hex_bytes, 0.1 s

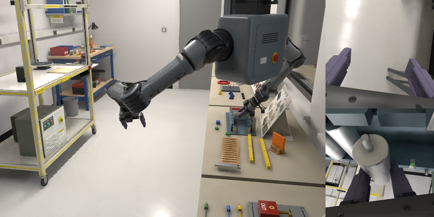R 530 720 2068, -60 73 33, -17 29 -94, 35. L -153 615 1594, 22 85 48, 97 -16 -15, 94. Base. Camera 1657, 0 31 95, 100 0 0

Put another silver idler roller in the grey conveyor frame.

805801804800800800BB9800800800800800800000800800800
